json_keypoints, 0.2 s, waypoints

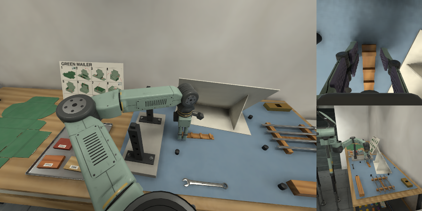R 626 -107 42, 3 -5 -100, 100 -5 4, 44. Base. Camera 240 3 557, 75 3 -66, 3 -100 0
{"arm": {"points": [622.4, -100.6, 161.6, 594.6, -105.3, 40.7, 658.0, -108.4, 42.9]}, "base": [0.0, 0.0, 0.000]}

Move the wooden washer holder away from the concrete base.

{"arm": {"points": [622.3, -100.8, 153.8, 594.7, -105.6, 32.9, 658.1, -108.6, 35.2]}, "base": [-0.1, 0.1, 0.000]}
